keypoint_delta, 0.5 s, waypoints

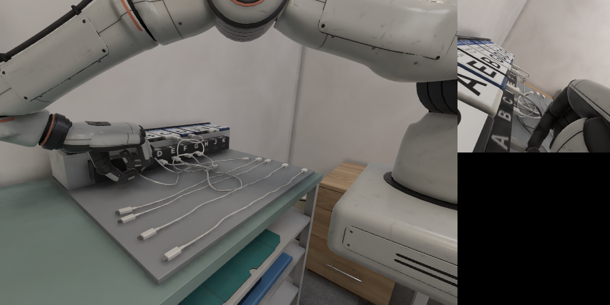R -212 211 518, 28 88 37, 68 -46 58, 0, tips 23 55 155, 27 71 157, 9 63 93, -14 60 82, -31 58 74. Base. Camera 254, 1 27 96, 100 -5 0

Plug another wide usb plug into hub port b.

R486500507505500499511495503t504515492i503486490m500501498r500501498l500500499 B500500500
